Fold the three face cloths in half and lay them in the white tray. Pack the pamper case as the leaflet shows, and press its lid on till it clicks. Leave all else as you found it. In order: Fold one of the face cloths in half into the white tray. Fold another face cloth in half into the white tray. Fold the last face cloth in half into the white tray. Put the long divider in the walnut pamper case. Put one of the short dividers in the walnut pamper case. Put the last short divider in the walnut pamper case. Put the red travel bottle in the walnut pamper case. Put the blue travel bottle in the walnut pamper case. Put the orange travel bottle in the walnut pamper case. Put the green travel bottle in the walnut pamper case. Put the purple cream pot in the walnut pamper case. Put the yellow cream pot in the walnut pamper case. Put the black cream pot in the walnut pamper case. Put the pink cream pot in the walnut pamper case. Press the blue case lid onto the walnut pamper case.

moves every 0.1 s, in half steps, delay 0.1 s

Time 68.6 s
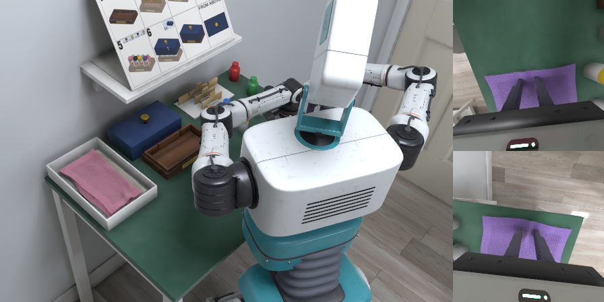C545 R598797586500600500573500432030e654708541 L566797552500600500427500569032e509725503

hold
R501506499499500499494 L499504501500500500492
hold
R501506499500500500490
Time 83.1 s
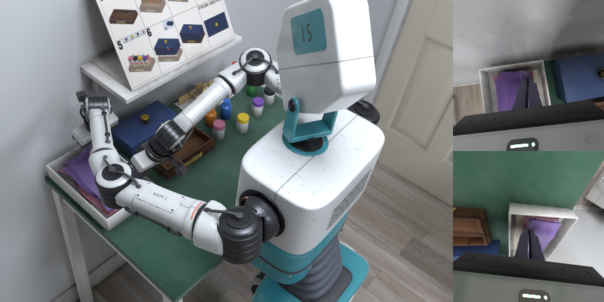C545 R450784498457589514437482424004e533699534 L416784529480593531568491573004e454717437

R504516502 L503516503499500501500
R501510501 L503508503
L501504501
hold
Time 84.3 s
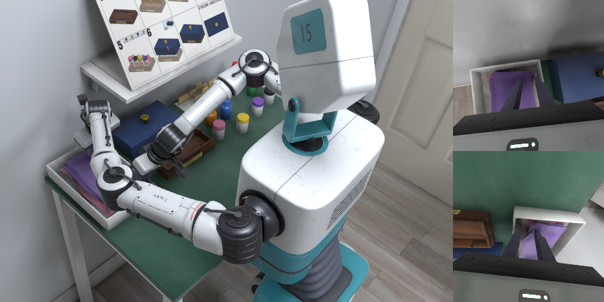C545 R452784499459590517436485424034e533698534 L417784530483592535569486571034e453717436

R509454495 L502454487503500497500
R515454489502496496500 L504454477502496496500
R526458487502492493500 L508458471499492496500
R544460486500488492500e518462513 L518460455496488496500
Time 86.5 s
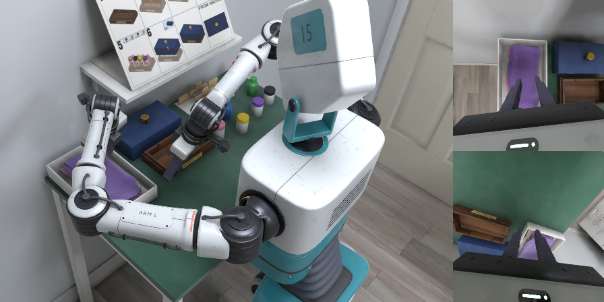C545 R481765494468594511458496409037e546681544 L429765506484595528555485582037e444708412

R538494520510470496500
R536494521510470496500
R536494524510468496500
R536494524510468496500
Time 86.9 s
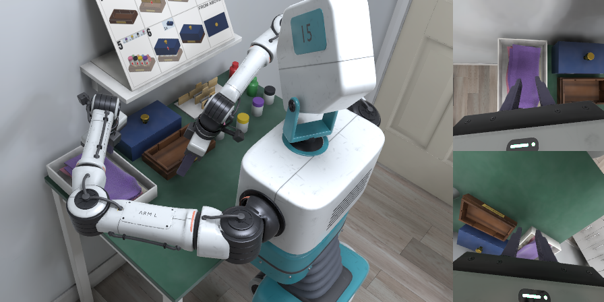C545 R489763499468594510480504402037e554679550 L429765506484595528555485582037e444708412

R535494522511470495500
R533494524511470495500
R533494527510470496500
R532494528510470496500
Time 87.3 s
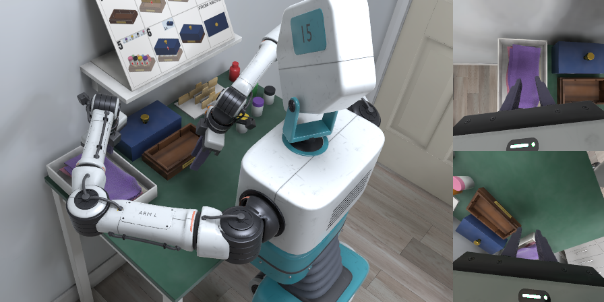C545 R497762504468594511504513401037e562678555 L429765506484595528555485582037e444708412

R530496526510468496500
R530496526510468496503e542492516
R530496529510470496500
R532496531511470495500
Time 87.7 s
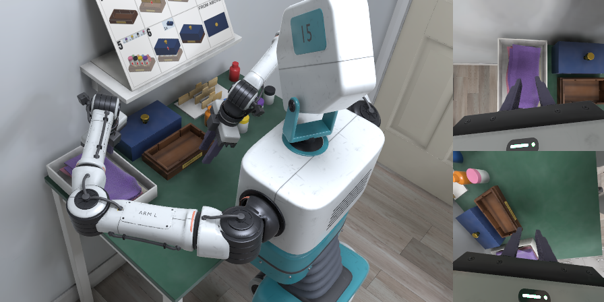C545 R504761510467594510528520406037e572677559 L429765506484595528555485582037e444708412

R530496532513470496500
R529496531513470496500
R527498532513470496500
R526498536514470498500
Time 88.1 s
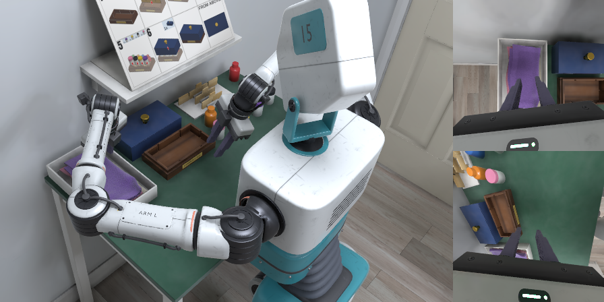C545 R509760516468594511547527416040e579677562 L429765506484595528555485582037e444708412

R524496538514472498500
R524496538514472498503e548500507
R523498539514470498500
R523496542516470496500
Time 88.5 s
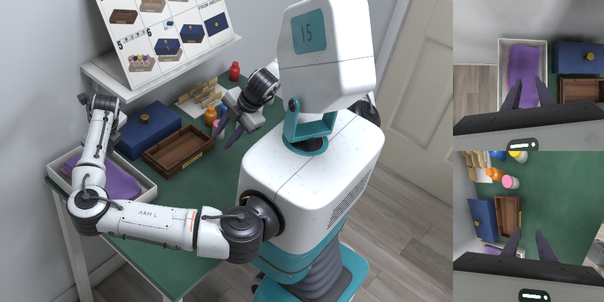C545 R515759525466593514565534432040e590678564 L429765506484595528555485582037e444708412

R523496542516470496500
R520496542516472499500
R518498543516472499500
R518498543514470498500
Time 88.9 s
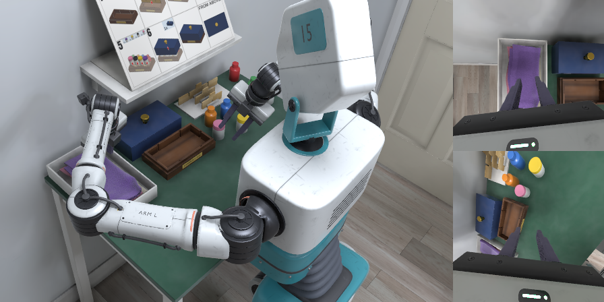C545 R520758535463591517580541456043e605682566 L429765506484595528555485582037e444708412

R517498544514470498500
R515498546516470496503
R514498544516470496500
R513498543514472498500e544514492
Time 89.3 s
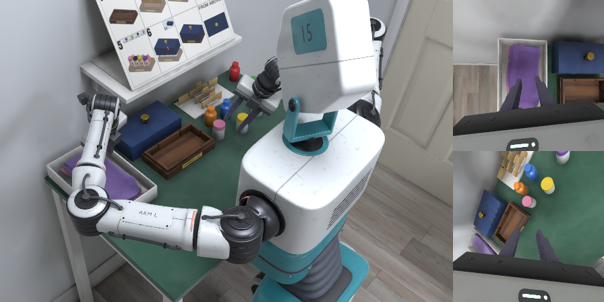C545 R524758545461590518588542480046e617687565 L429765506484595528555485582037e444708412

R513498543516472499500
R510498543517472498500
R508500547521474496500
R505502550524478497500
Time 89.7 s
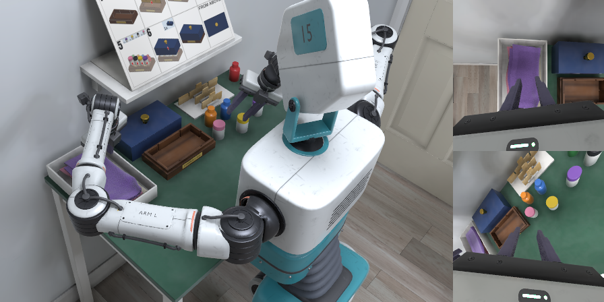C545 R526758555458588522591542505046e625691563 L429765506484595528555485582037e444708412

R504504554526480498500
R500506558526480498500
R494506561526480498500
R491508563526478498500
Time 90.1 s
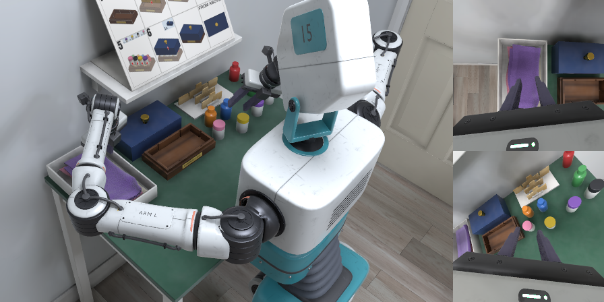C545 R526759568455584532589537527046e629695562 L429765506484595528555485582037e444708412

R489510565526478498500
R485510563526480498500
R482510563526480498500
R478510562527480499500
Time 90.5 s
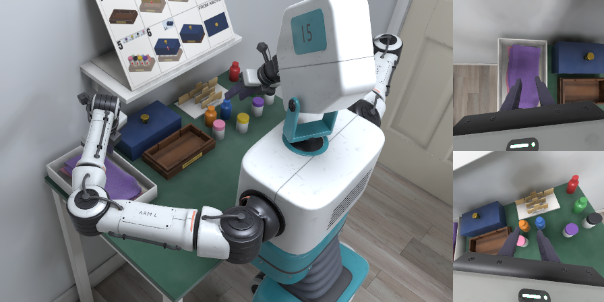C545 R523761580451578539584530546046e630696562 L429765506484595528555485582037e444708412

R477512560527480499500e489514505
R476512556526480498500e484514507
R474514552521484499500
R470514550518488499500
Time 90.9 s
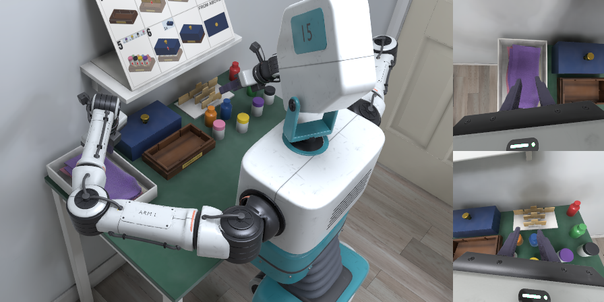C545 R517764595445570546575517564046e627699564 L429765506484595528555485582037e444708412

R469516548516492499500
R469518548514496500500
R469520548511498500500
R466522548511496500500
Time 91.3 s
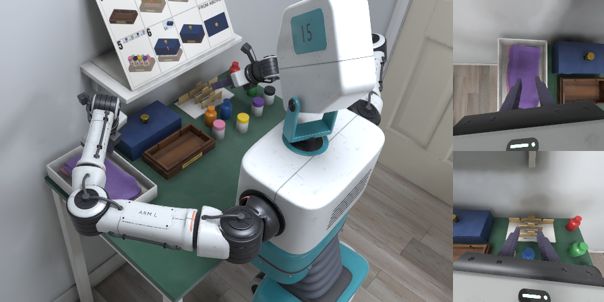C545 R510768606444565550572509569046e618699566 L429765506484595528555485582037e444708412

R462524550511496500500
R460526548511496500500
R463524543511496500500
R466522537510498499500
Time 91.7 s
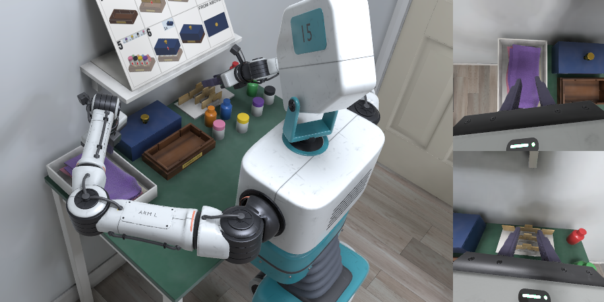C545 R501774616442561554570503572046e608702569 L429765506484595528555485582037e444708412

R472518529508498500500
R481512521
R491506511503500500500e484502501
Re494496500
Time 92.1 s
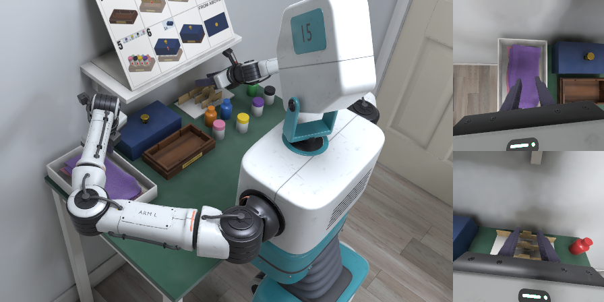C545 R496777621441559556569500572046e602704569 L429765506484595528555485582037e444708412

hold
hold
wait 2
R494504503
R490508507500500500496
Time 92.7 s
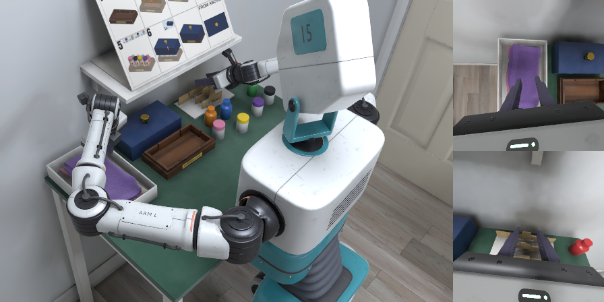C545 R496777621442559556569500572046e601704569 L429765506484595528555485582037e444708412

R485512511
R484514512500500500494
R487518512
R488518511
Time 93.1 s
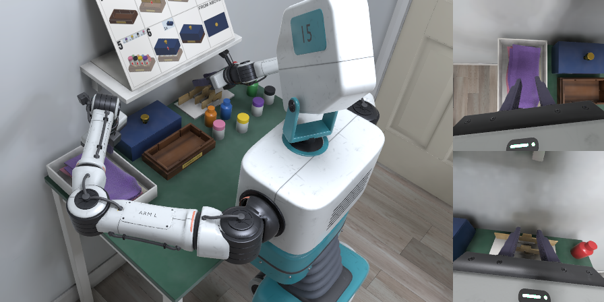C545 R493780623442559556569500572040e597706569 L429765506484595528555485582037e444708412

R491518508
R493518504500498500500
R496514504
R497512503500500500497
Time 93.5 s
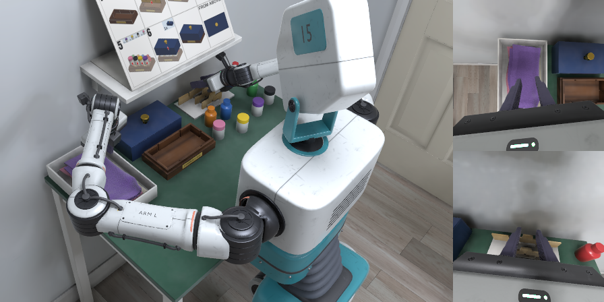C545 R491784625441559556569500573040e594708569 L429765506484595528555485582037e444708412

hold
hold
hold
R500500500500500500491
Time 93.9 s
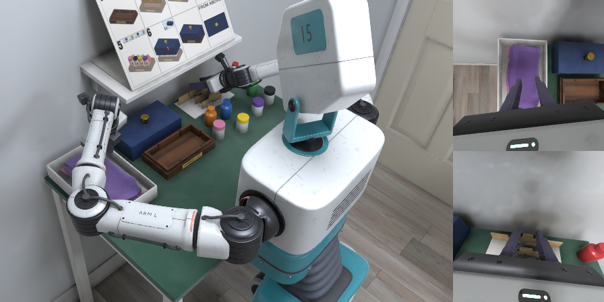C545 R491785625441559556569500573037e594709569 L429765506484595528555485582037e444708412

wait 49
R500500500500500500490
R500500500500500500490
R500500500500500500490
hold
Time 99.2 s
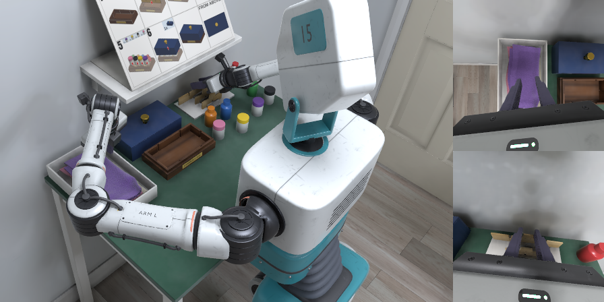C545 R491785625441559556569500573031e594709569 L429765506484595528555485582037e444708412

hold
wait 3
R500496500
R500490500
R500482500
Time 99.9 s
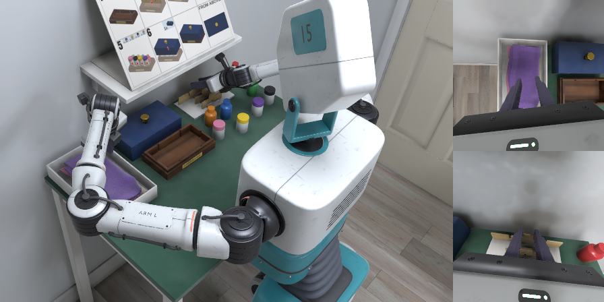C545 R491784625441559556569500573030e594708569 L429765506484595528555485582037e444708412

R500474500
R501468499e514492500
R503462497e521488502
R507458493e518478499
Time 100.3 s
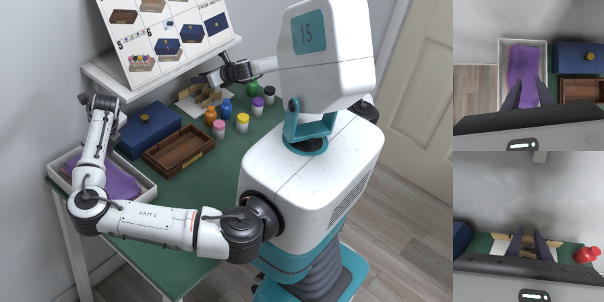C545 R492777625441559556569500573030e597705569 L429765506484595528555485582037e444708412

R507454488
R511460476
R513466461
R515470442
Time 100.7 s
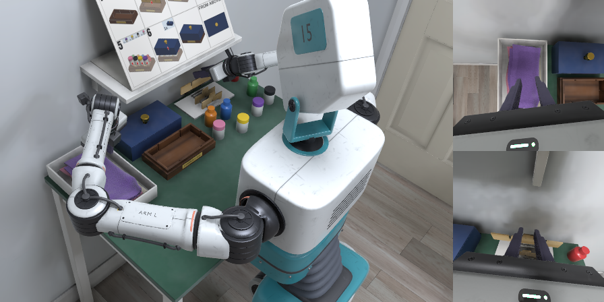C545 R493769621441559556569500573030e600701569 L429765506484595528555485582037e444708412

R514476427
R510484422
R504494422
R498498419
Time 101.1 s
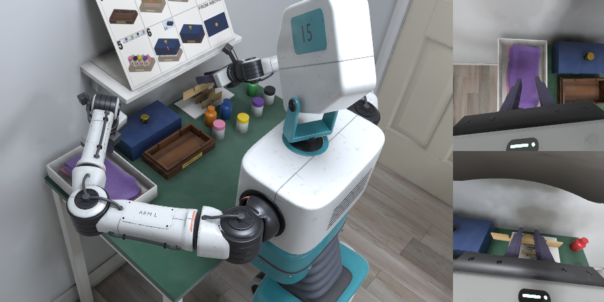C545 R496764603441559556569500573030e607700569 L429765506484595528555485582037e444708412

R496500416
R493500413500498500500e480496502
R489500412e463494502
R483500415
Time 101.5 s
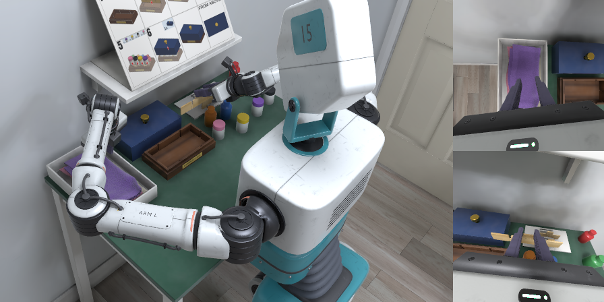C545 R495764583441558556568500573030e602700569 L429765506484595528555485582037e444708412

R479500419
R476502421
R473504424e428494493
R467510424500498500500e421494489
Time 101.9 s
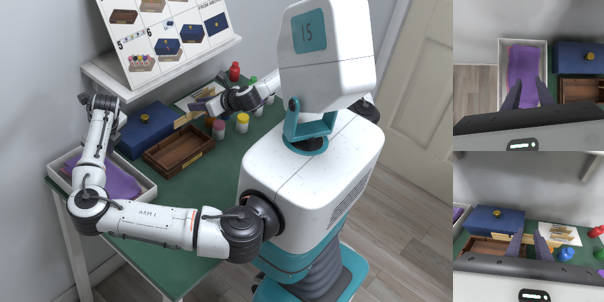C545 R490764568441559555568500573030e592701569 L429765506484595528555485582037e444708412

R464514427e418506483
R465518434e426512482
R469518447
R476522462500498500500
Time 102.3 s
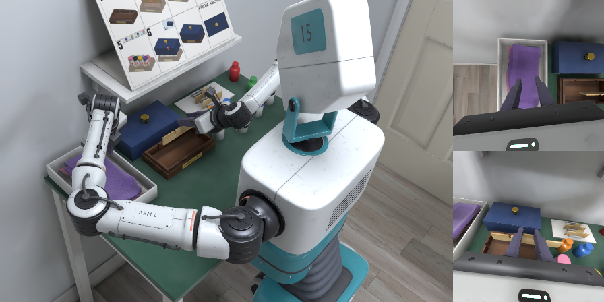C545 R482768551441559555568500573030e571702565 L429765506484595528555485582037e444708412

R482522475
R489524485
R493522490
R496518496
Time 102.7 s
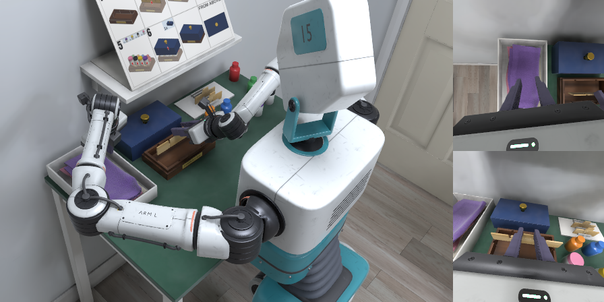C545 R479773547440559555567500574030e567705563 L429765506484595528555485582037e444708412

R497514500
R499508499
hold
hold
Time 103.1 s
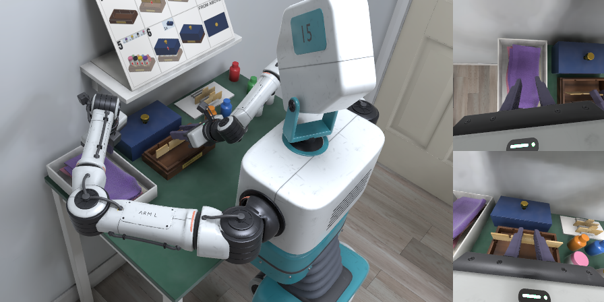C545 R479775547440559555567500574030e565707562 L429765506484595528555485582037e444708412

R501504499
R500506497500500503500
R499508499
R500508500
R500508500
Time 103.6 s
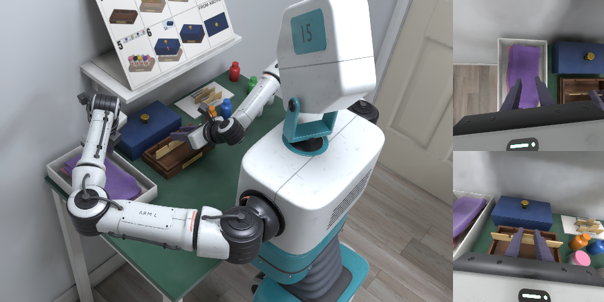C545 R479776546439558555567501574030e565708562 L429765506484595528555485582037e444708412

R500508500
R500508500
R500508500
R500510500
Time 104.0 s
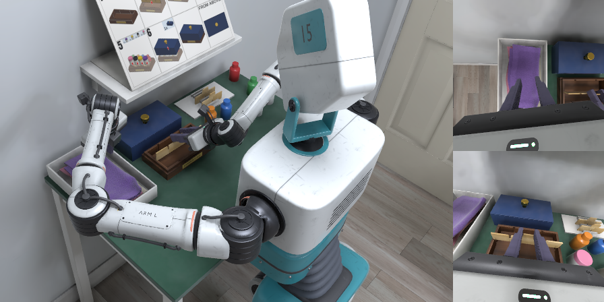C545 R479778547439558555567501574030e565709562 L429765506484595528555485582037e444708412

R501510499
R500508497
hold
R500504497500498497500
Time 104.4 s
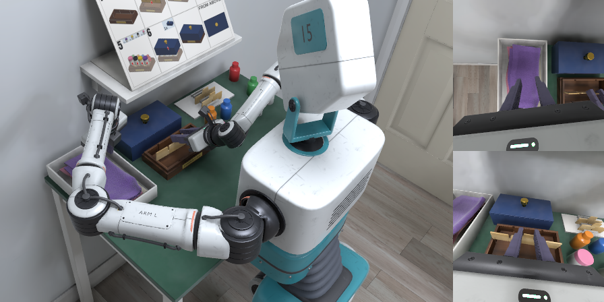C545 R479779547439557555567501574030e565710562 L429765506484595528555485582037e444708412

hold
hold
R499498499
R500494500
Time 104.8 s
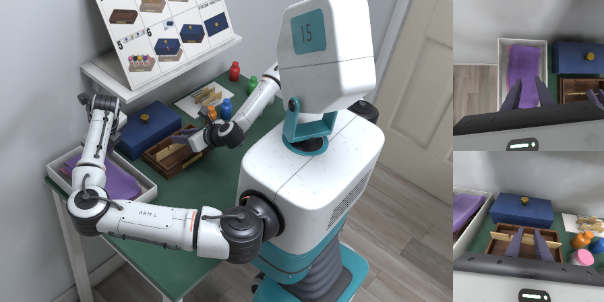C545 R479779547439558555567500574030e565710562 L429765506484595528555485582037e444708412

hold
R503498503
hold
hold
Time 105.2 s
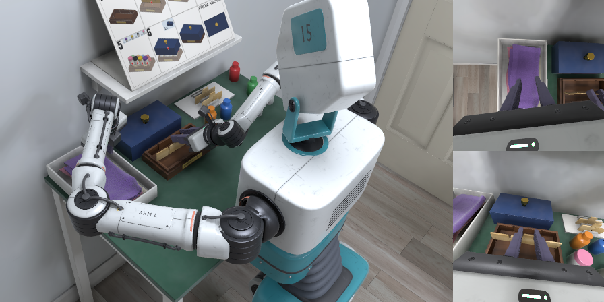C545 R479779547439558554567500574030e566709562 L429765506484595528555485582037e444708412

hold
R500502500501500499500
R499504499503500497500
R499506499504500496500
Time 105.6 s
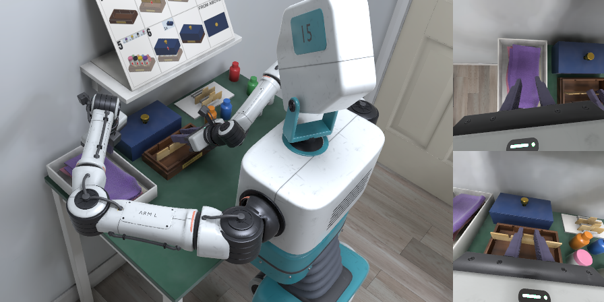C545 R479779547440558555567499574030e565709562 L429765506484595528555485582037e444708412

R499506499
R499508499501500499500
R500508500
R500510500
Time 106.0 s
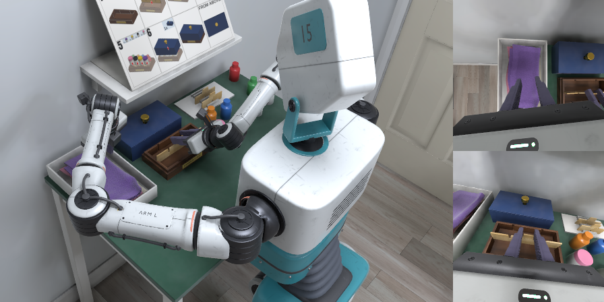C545 R479781547441558556567497574030e563710561 L429765506484595528555485582037e444708412

R500512500
R500512500
R500510500
hold
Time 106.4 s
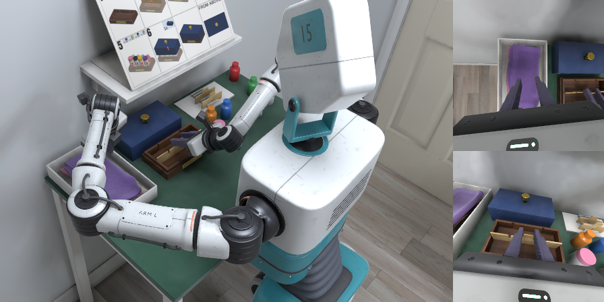C545 R479783547441558556567497574030e563711561 L429765506484595528555485582037e444708412

hold
hold
R500504500
R500508500
R500510500
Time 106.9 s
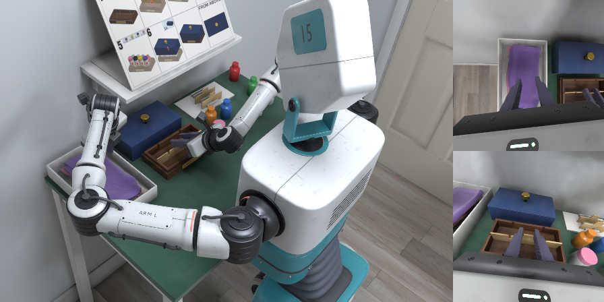C545 R479784547440558556567497574029e563712561 L429765506484595528555485582037e444708412

R500512500500500500490
R501514499
R501516499
R500518500
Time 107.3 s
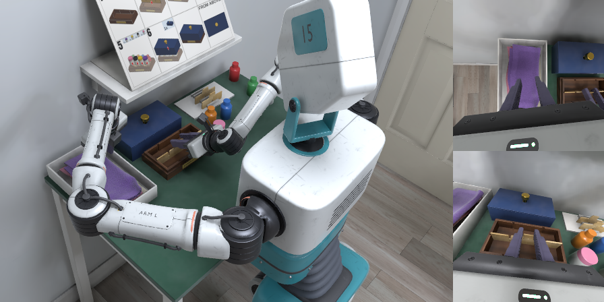C545 R479784547440556557567497574029e563713561 L429765506484595528555485582037e444708412

R500520500
hold
hold
R501514499
R501508499
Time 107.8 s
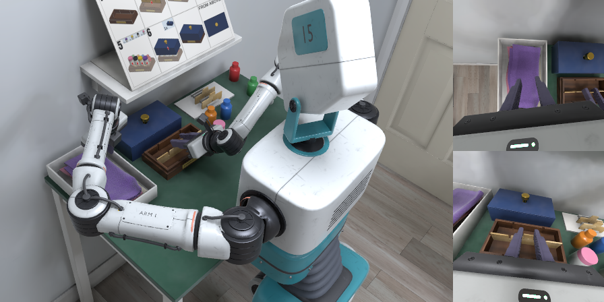C545 R479783547440556557567497574029e563713560 L429765506484595528555485582037e444708412

R501504499
R500500497
R499498499
R500496500
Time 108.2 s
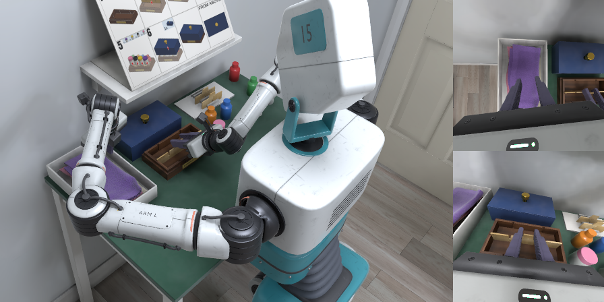C545 R479783547441558556567497574029e563712561 L429765506484595528555485582037e444708412

hold
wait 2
R500502500
R500506500
hold
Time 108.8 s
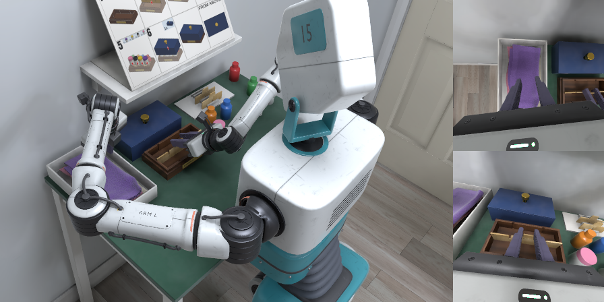C545 R479783547440558556567497574029e563712561 L429765506484595528555485582037e444708412

R500502500499500499515
hold
hold
hold
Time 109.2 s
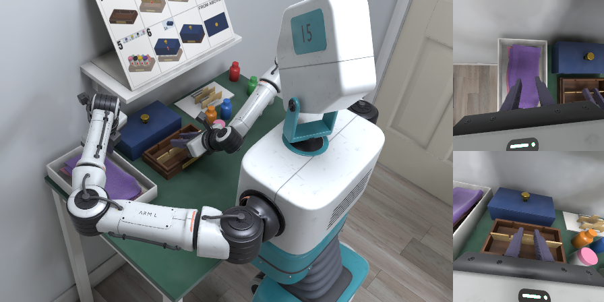C545 R479784547441558556567497574033e563712561 L429765506484595528555485582037e444708412

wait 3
R500500500
hold
hold
R503484497
R506466495
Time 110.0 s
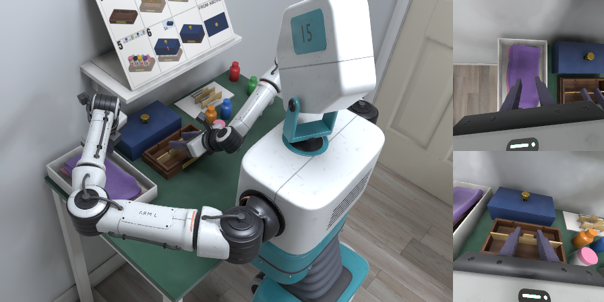C545 R479782546441558556567497574044e563711561 L429765506484595528555485582037e444708412

R507456493499502501500
R507454493494506503500
R509462497486514508500
R510470502481520512500
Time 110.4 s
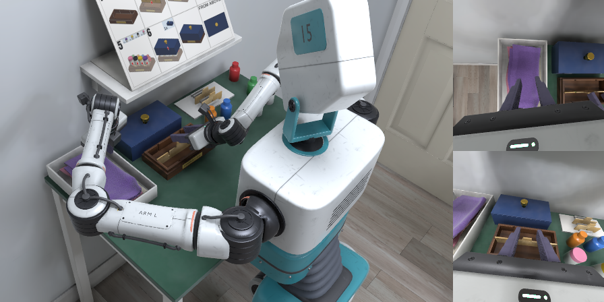C545 R481773545442559556571503571044e565707562 L429765506484595528555485582037e444708412

R511476503478522512500
R513478505477522513500
R514480509477522513500
R515482510477522513500
